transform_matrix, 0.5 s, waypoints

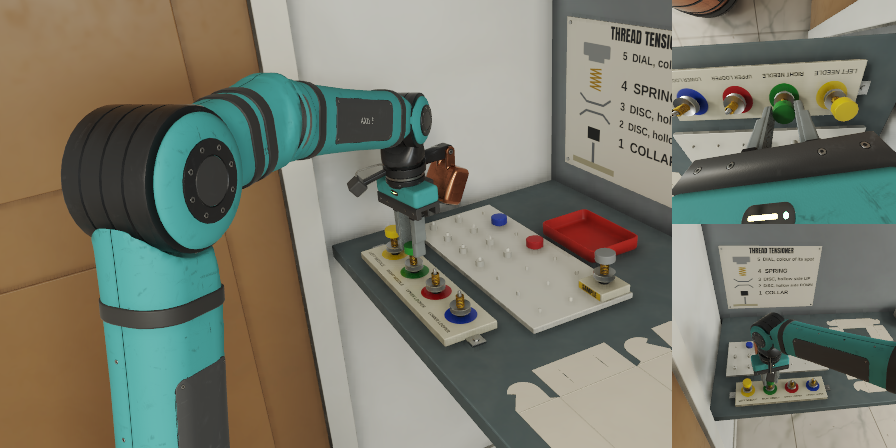R 542 475 65, 0 0 -100, -20 98 0, 29. Camera 163 -444 600, 24 87 -43, 94 -32 -14
matrix: -0.979 -0.204 0.000 0.542 -0.204 0.979 -0.003 0.475 0.001 -0.003 -1.000 0.065; gripper: 0.029

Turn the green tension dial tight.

matrix: -0.499 0.866 0.003 0.543 0.866 0.499 0.004 0.476 0.002 0.004 -1.000 0.065; gripper: 0.021
